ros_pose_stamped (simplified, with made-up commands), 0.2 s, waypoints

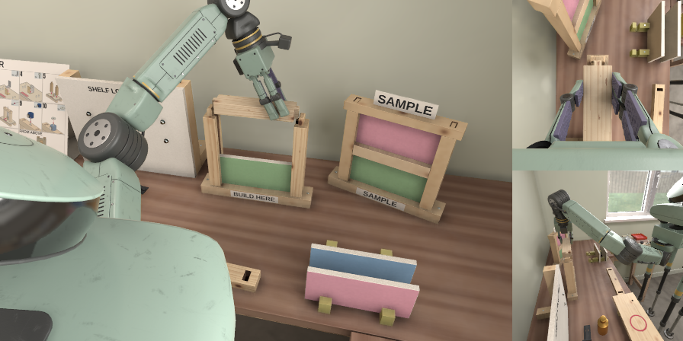R 774 -210 281, -6 -43 -90, -99 14 0, 43. Base. Camera -24 -234 708, 79 8 -61, 9 -100 -2
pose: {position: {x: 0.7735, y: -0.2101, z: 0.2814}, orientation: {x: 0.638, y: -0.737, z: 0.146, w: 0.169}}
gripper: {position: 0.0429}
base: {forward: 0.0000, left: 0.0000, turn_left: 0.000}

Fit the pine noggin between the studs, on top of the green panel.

pose: {position: {x: 0.7735, y: -0.2101, z: 0.2760}, orientation: {x: 0.638, y: -0.737, z: 0.146, w: 0.168}}
gripper: {position: 0.0337}
base: {forward: -0.0001, left: 0.0001, turn_left: 0.000}
